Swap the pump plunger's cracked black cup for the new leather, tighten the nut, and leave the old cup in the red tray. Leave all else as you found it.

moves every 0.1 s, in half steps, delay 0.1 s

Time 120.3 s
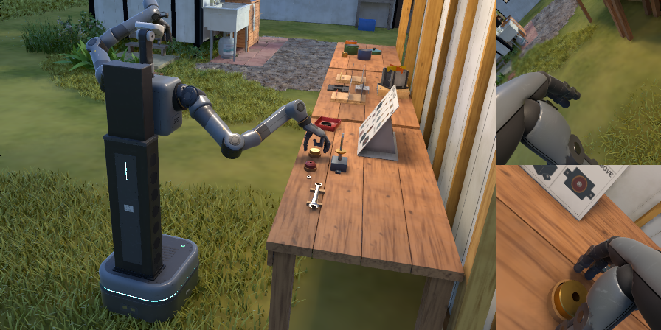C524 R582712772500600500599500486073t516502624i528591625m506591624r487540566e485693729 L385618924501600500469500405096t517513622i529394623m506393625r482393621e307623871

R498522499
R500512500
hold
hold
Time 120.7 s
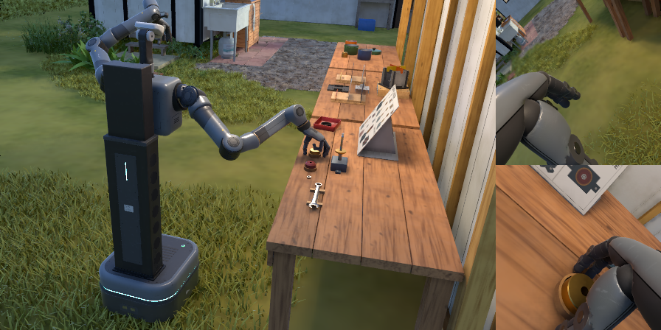C524 R582716772500600500599500486073t516502624i528591625m506591624r487540566e484695729 L385618924501600500469500405096t517513622i529394623m506393625r482393621e307623871

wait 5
Rt500505500i500495500m500495500
hold
Rt500505500m500495500
Rt500505500i500495500m500495500
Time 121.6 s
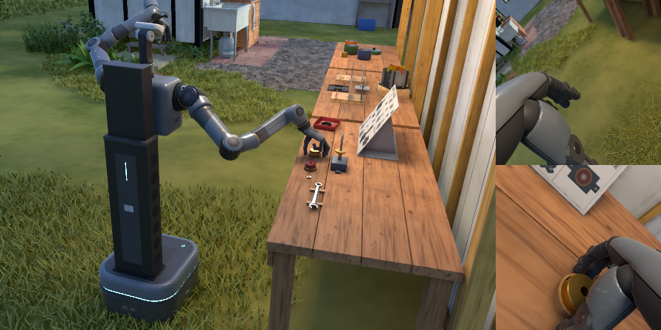C524 R582716772500600500599499486066t517505624i527587625m506588624r487540566e484695729 L385618924501600500469500405096t517513622i529394623m506393625r482393621e307623871

Rt500505500i500495500m500495500
Ri500495500m500495500
Rt500504500i500495500m500495500
Rt500504500i500495500m500495500
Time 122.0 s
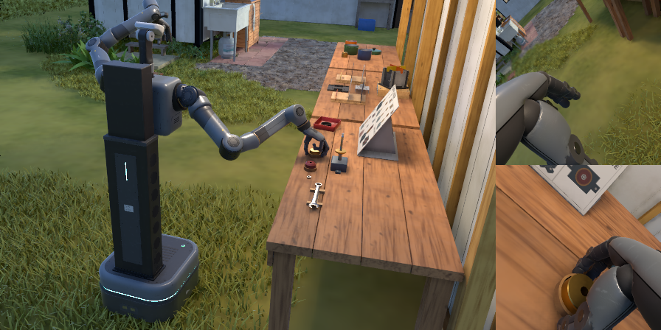C524 R582716772500600500599499486055t517510624i527582625m506582624r487540566e484695729 L385618924501600500469500405096t517513622i529394623m506393625r482393621e307623871

Rt500499500i500500499m500500501
Rt501506500i500498500m500498500
R499500502t501514499i500495500m500495499r500500497
Rt501520498i499491500m500491498
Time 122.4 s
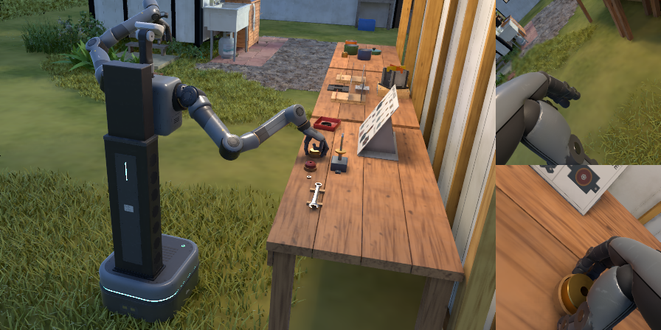C524 R582716772500600500599499486053t517511624i527580625m506581625r487540566e484695729 L385618924501600500469500405096t517513622i529394623m506393625r482393621e307623871

R500496500i499491499r500500497
R500488500t501519497i499489498m500489497r500500497
R501472498r500500497
R503448495i499490499
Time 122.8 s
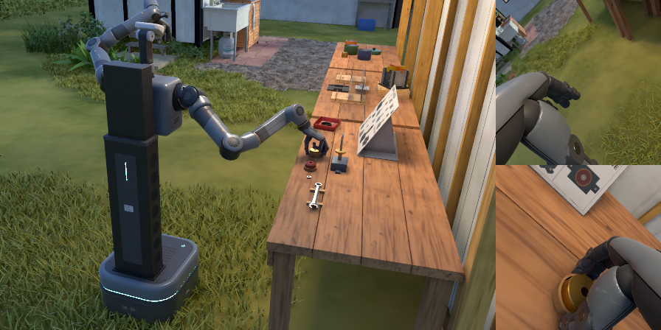C524 R582715772500600500599500486050t516513624i526579625m506580625r487540562e484695729 L385618924501600500469500405096t517513622i529394623m506393625r482393621e307623871

R508424486m500490498r500500497
R517408475
R524404468e532454500
R526402464r500501498
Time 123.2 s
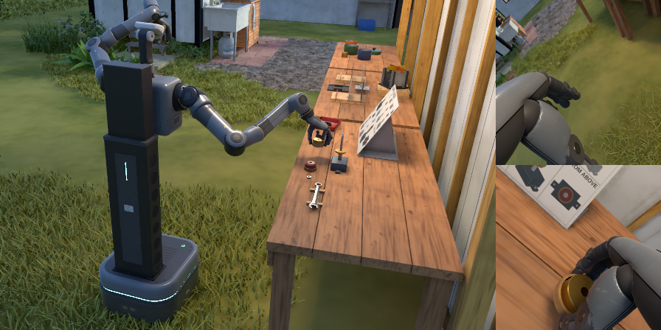C524 R586696767500600500599500486050t516513624i526579625m506580625r487540559e490687729 L385618924501600500469500405096t517513622i529394623m506393625r482393621e307623871

R527404462
R528408461
R533418452r500501499
R544434438
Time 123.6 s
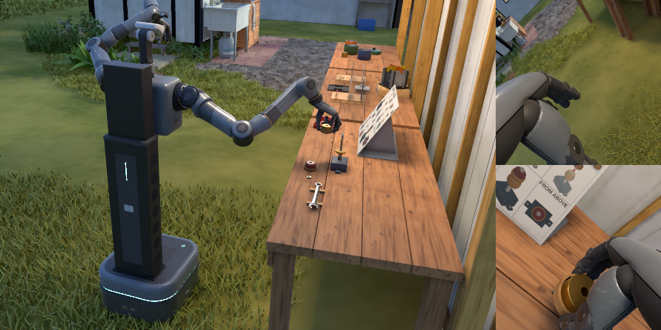C524 R591679759500600500599500486050t516513624i526579625m506580625r487541557e495679731 L385618924501600500469500405096t517513622i529394623m506393625r482393621e307623871

R549458429
R547480432
R539494442
R529502459
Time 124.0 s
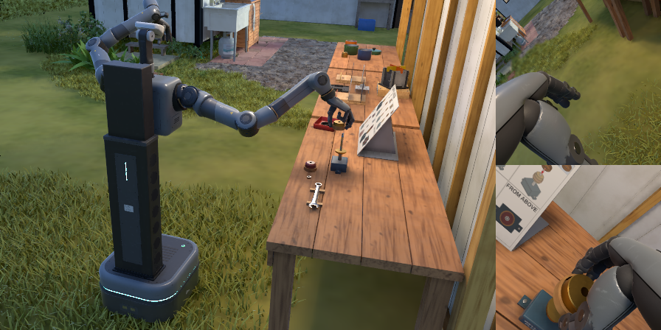C524 R602671745500600501599500486050t516513624i526579625m506580625r487542557e500669733 L385618924501600500469500405096t517513622i529394623m506393625r482393621e307623871

R516502477
R505500491
R498496499498500499500
R497496501e499494495
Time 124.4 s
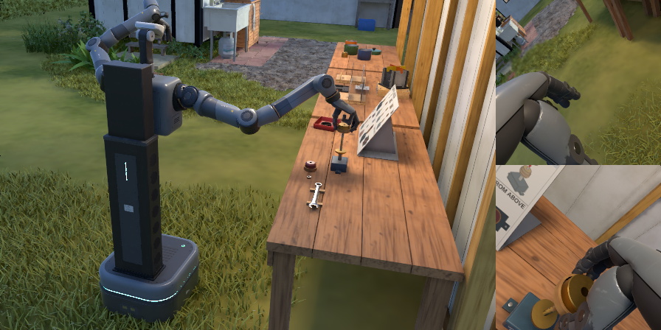C524 R605672740500600501599500486050t516513624i526579625m506580625r487542557e501667734 L385618924501600500469500405096t517513622i529394623m506393625r482393621e307623871

hold
hold
hold
R497498501
R497502501
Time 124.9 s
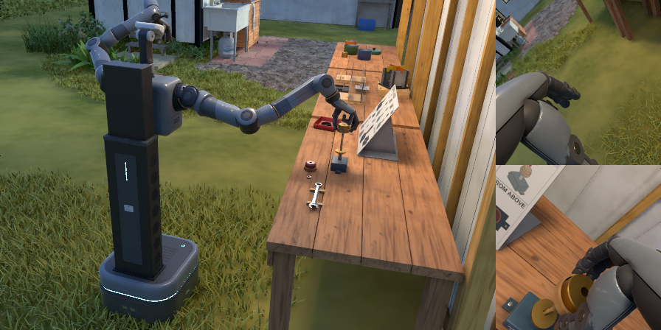C524 R605672740500600500599500486050t516513624i526579625m506580625r487542557e501666733 L385618924501600500469500405096t517513622i529394623m506393625r482393621e307623871

R497504501
R497502501
R497502501
R497504501t503519498r500501500
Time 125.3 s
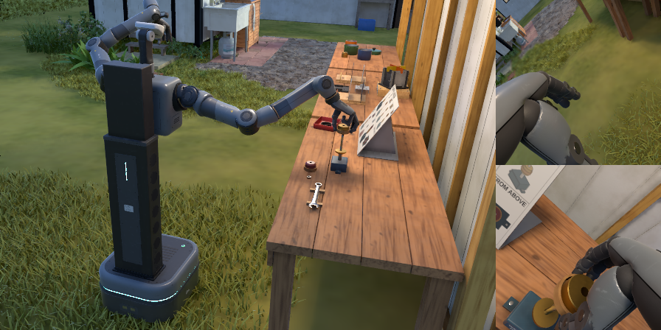C524 R605674740500600500599500486050t516513624i526579625m506580625r487542557e501667733 L385618924501600500469500405096t517513622i529394623m506393625r482393621e307623871

R497506501
R498508499
R498508499
R497512501
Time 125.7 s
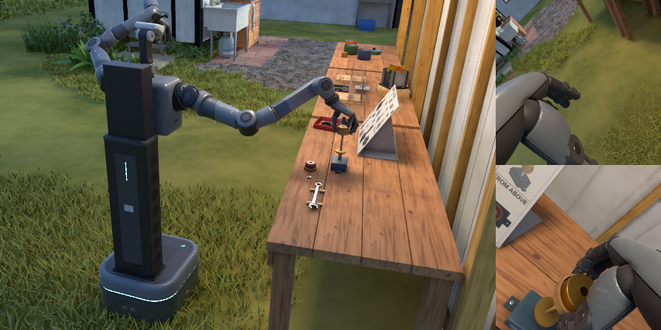C524 R604676740500600500599500486050t517513624i527579625m506580625r486543557e500669733 L385618924501600500469500405096t517513622i529394623m506393625r482393621e307623871

R499506502
hold
hold
hold
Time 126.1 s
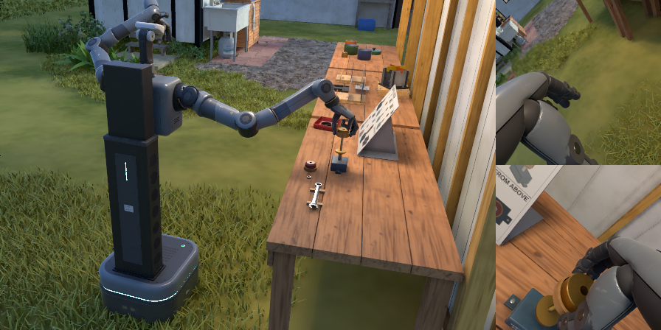C524 R605678740500600500599500486050t517513624i527579625m506579625r486543557e500669733 L385618924501600500469500405096t517513622i529394623m506393625r482393621e307623871

Rt501519497
hold
hold
R496494502
hold
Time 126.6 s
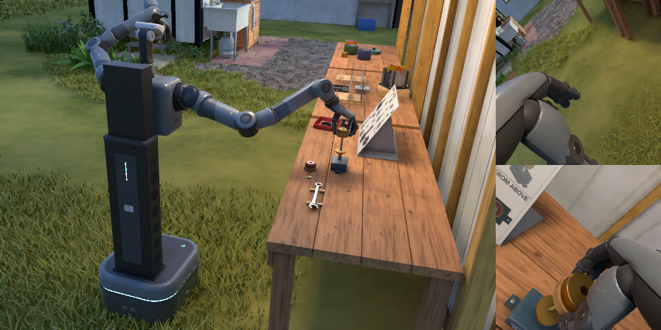C524 R605678740500600500599500486050t517513624i527579625m506579625r486543557e500669733 L385618924501600500469500405096t517513622i529394623m506393625r482393621e307623871

hold
hold
R497510501
R497526501
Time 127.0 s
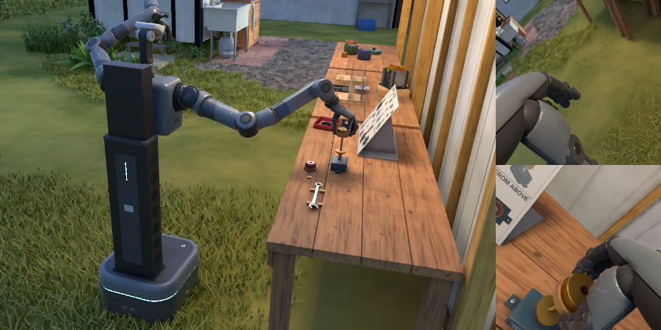C524 R604677741500600500599500486050t516513624i527580625m506580625r486543557e500669733 L385618924501600500469500405096t517513622i529394623m506393625r482393621e307623871

R497540501
R497548501
R497548501
R497540501
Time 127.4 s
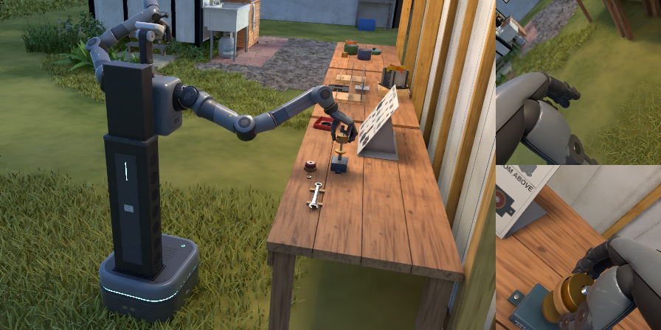C524 R604686740500600500599500486050t516513624i527580625m506580625r486543557e498674732 L385618924501600500469500405096t517513622i529394623m506393625r482393621e307623871

R497526501
R497516501
R497508501
R497504501
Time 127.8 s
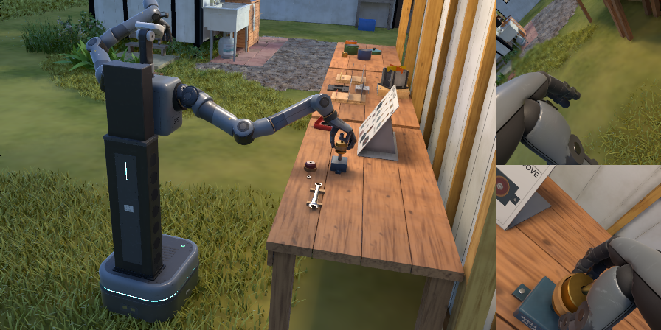C524 R605694741500600500599500486050t516513624i527580625m506580625r486543557e497678732 L385618924501600500469500405096t517513622i529394623m506393625r482393621e307623871

hold
hold
hold
R497498501t501510499i500495499m500495499
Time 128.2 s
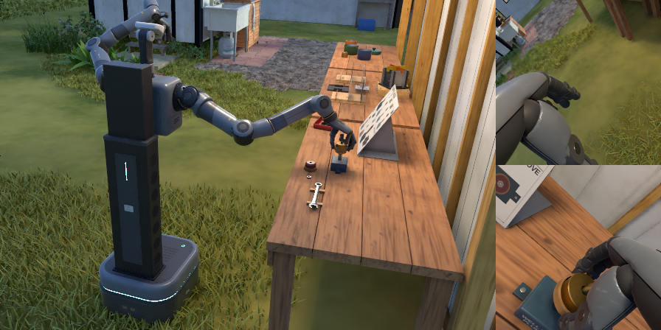C524 R605695741500600500599500486050t516513624i527580625m506580625r486543557e496678731 L385618924501600500469500405096t517513622i529394623m506393625r482393621e307623871

Rt500499500i500499500m500499500
Ri500501500m500501500
Rt500498500i500501500m500501500
R497498501t500498500i500502500m500502500
Rt500497500i500502500m500502500
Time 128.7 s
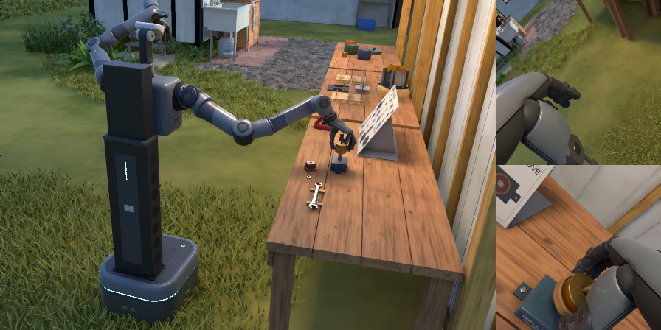C524 R604695741500600500599500486054t516511624i527582625m506582625r486543557e496678731 L385618924501600500469500405096t517513622i529394623m506393625r482393621e307623871

Rt500492500i501508500m500508500r500499504
Rt501491500i501509500m500511499r500499505
Rt501493500i501507500m500508500r500499505
Rm500502500r500499505
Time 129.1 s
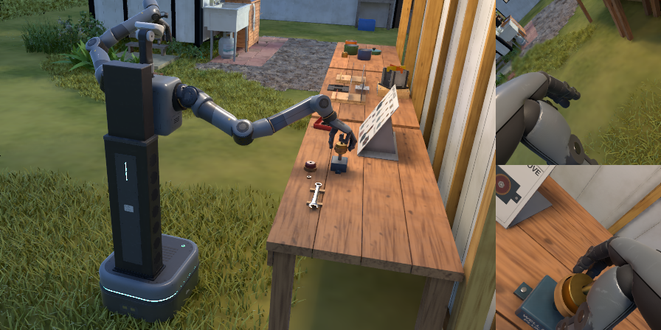C524 R604694741500600500599500486071t517503624i528590625m506591625r487542560e496679731 L385618924501600500469500405096t517513622i529394623m506393625r482393621e307623871

R500490500t500499500m500499500r500499505
R500470500r500499504e505482496
R500446500
R499426502
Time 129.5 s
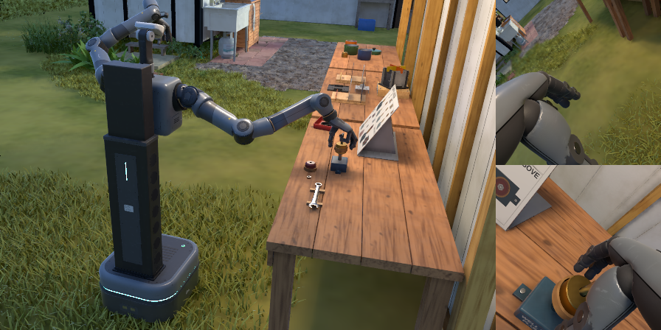C524 R604692741500600500599500486073t517501624i528591625m506592625r487541566e497677731 L385618924501600500469500405096t517513622i529394623m506393625r482393621e307623871

R499420502
R499424502
R489440498
R470458492
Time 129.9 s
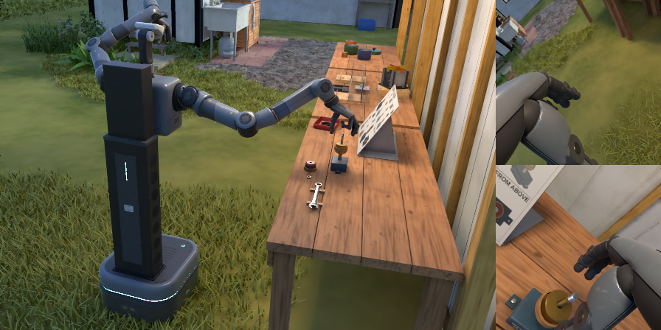C524 R604675741500600500599500486073t517501624i528591625m506592625r487540566e500669733 L385618924501600500469500405096t517513622i529394623m506393625r482393621e307623871

R445478484
R423492478e460546462
R411502473e453552461
R409508474e450552466
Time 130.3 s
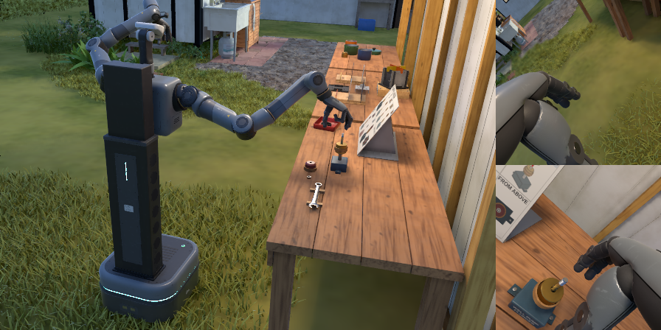C524 R593669738501600500599499486073t517501624i528591625m506592625r487540566e496673728 L385618924501600500469500405096t517513622i529394623m506393625r482393621e307623871

R415522478e449552472
R425542481
R440562483
R456578488
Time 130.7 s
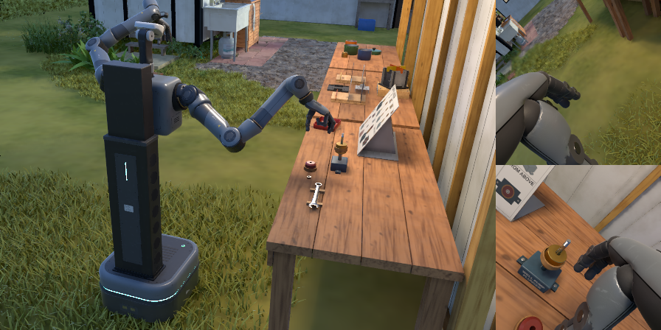C524 R575674733501600500599499486073t517501624i528591625m506592625r487540566e484686722 L385618924501600500469500405096t517513622i529394623m506393625r482393621e307623871

R467588490
R470588492
R474578494
R482556494
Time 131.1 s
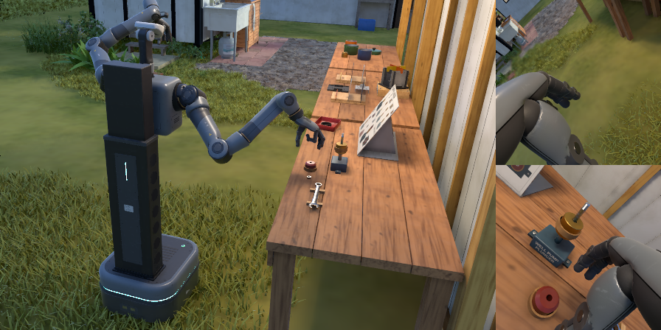C524 R566695731500600500599500486073t517501624i528591625m506592625r487540566e468700722 L385618924501600500469500405096t517513622i529394623m506393625r482393621e307623871

R488534497
hold
R500502500
hold
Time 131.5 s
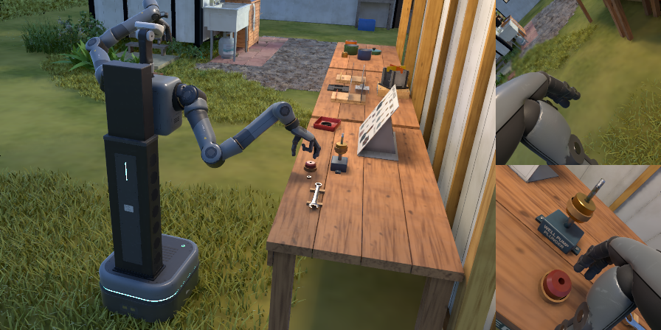C524 R564701730500600500599500486073t517501624i528591625m506592625r487540566e465703722 L385618924501600500469500405096t517513622i529394623m506393625r482393621e306623871

hold
R500500500500502500500
R503502499
R521514508e510496499
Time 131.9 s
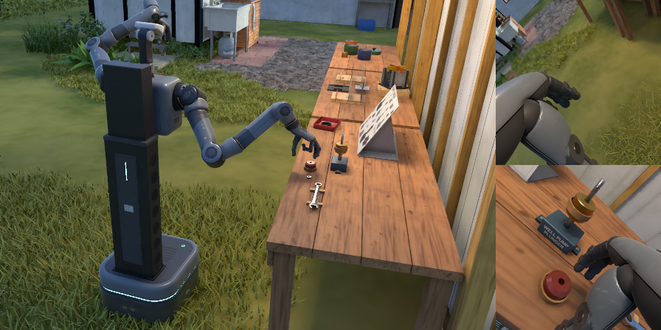C524 R564701730500600500599500486073t517501624i528591625m506592625r487540566e465703722 L385618924501600500469500405096t517513622i529394623m506393625r482393621e306623871

R540528514
R541540513
R529548510
R513546505
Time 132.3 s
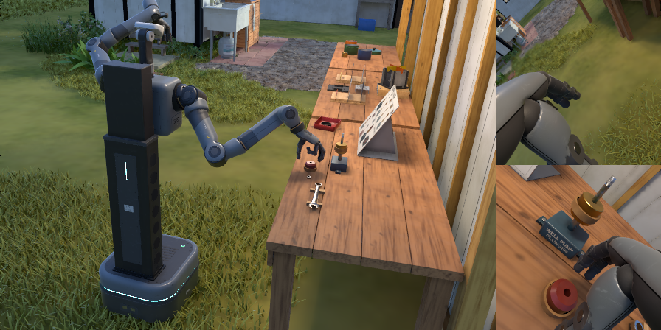C524 R570706732500600500599500486073t517501624i528591625m506592625r487540566e468702723 L385618924501600500469500405096t517513622i529394623m506393625r482393621e307623871

R502536501
R498530499
R498522499
R500512500
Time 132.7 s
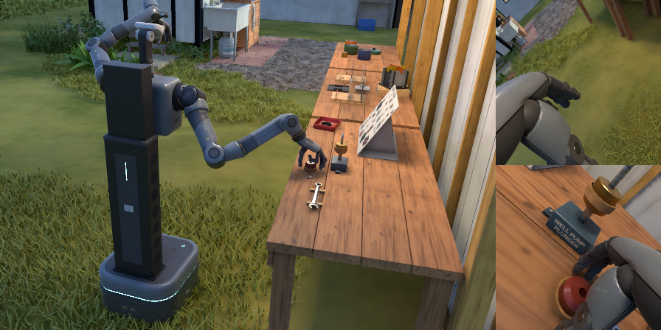C524 R572715733500600500599500486073t517501624i528591625m506592625r487540566e467705725 L385618924501600500469500405096t517513622i529394623m506393625r482393621e307623871

hold
R500498500
hold
hold
hold
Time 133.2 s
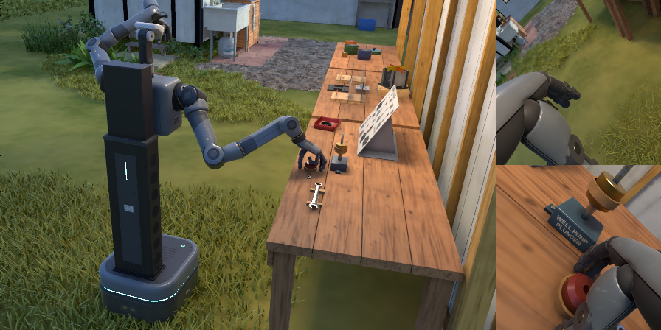C524 R572717733500600500599500486073t517501624i528591625m506592625r487540566e466705725 L385618924501600500469500405096t517513622i529394623m506393625r482393621e307623871

R501500498
R501502498
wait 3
Rt500504500i500496500m500495500
hold
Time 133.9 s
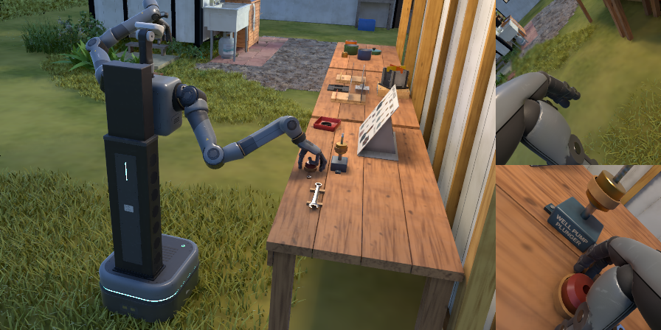C524 R572717733500600500599500486073t517502624i528591625m506591625r487540566e466705725 L385618924501600500469500405096t517513622i529394623m506393625r482393621e307623871

Rt500504500i500496500m500495500
Rt500504500i500496500m500495500
Rt500504500i500496500m500495500
Rt500504500i500496500m500495500
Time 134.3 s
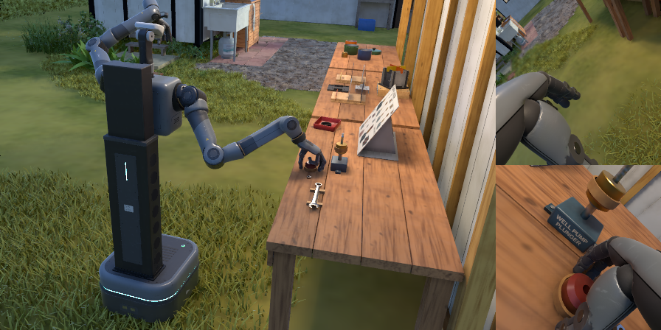C524 R572717733500600500599500486063t517506624i527586625m506585625r487540566e466705725 L385618924501600500469500405096t517513622i529394623m506393625r482393621e307623871

Rt500504500i500496500m500495500
Rt500504500i500496500m500495500
Rt500504500i500496500m500495500
Rt500504500i500495500m500499500
Rt500499500i500495500
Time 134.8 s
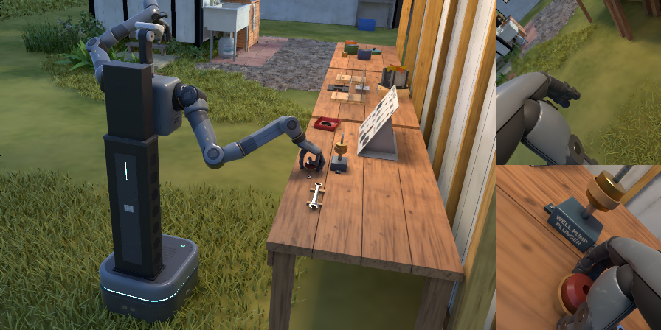C524 R572717733500600500599500486054t517509624i527581625m506579625r487540566e466705725 L385618924501600500469500405096t517513622i529394623m506393625r482393621e307623871

Rt500501500i500499500m500499500
Rt500508500i500497500m500495499r500500499
Rt501516499i500494499m500492498r500500497
Rt501521498i499492499m500491498
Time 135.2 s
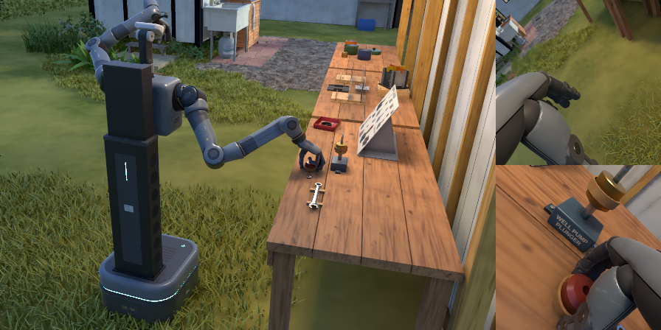C524 R572717733500600500599500486052t517510624i526579625m506578625r487540566e466705725 L385618924501600500469500405096t517513622i529394623m506393625r482393621e307623871

Rr500500497
R503496499t501521498i499491499m500490498r500500497
R502490501
R502474501t502520497r500500497
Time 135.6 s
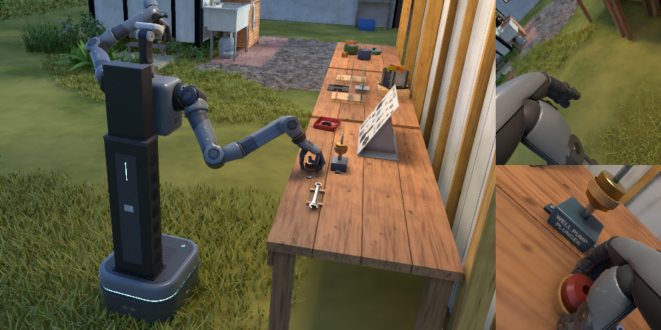C524 R572717733500600500599500485050t516511624i526578625m506578625r487540562e466705725 L385618924501600500469500405096t517513622i529394623m506393625r482393621e307623871

R501450503i499490498m500489497r500500497
R507428504
R517406507
R525400508r500501498
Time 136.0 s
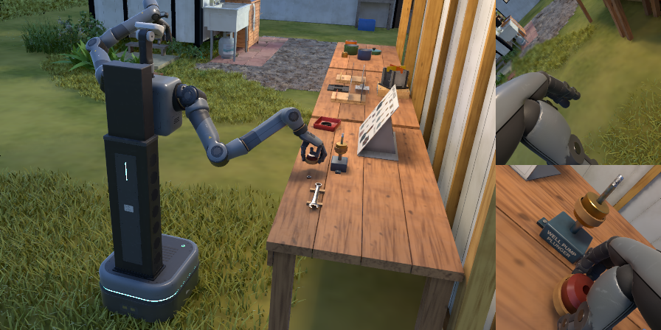C524 R574702733500600500599500485050t517511624i526578625m506577625r487540559e473700724 L385618924501600500469500405096t517513622i529394623m506393625r482393621e307623871

R527398509
R530402508
R534404509r500502499e556432503
R548416512
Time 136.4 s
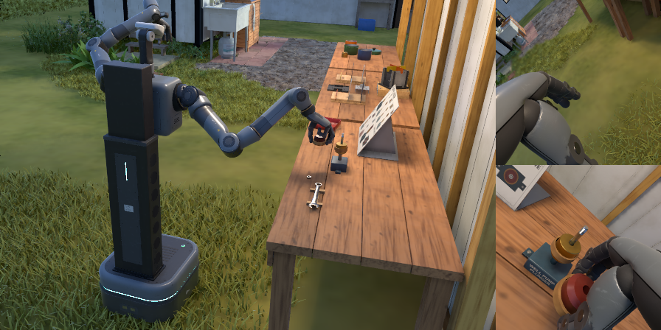C524 R580684735500600500599500486050t517511624i526578624m506577625r487541557e484691725 L385618924501600500469500405096t517513622i529394623m506393625r482393621e307623871

R569434517
R580458522
R582482523
R569498517
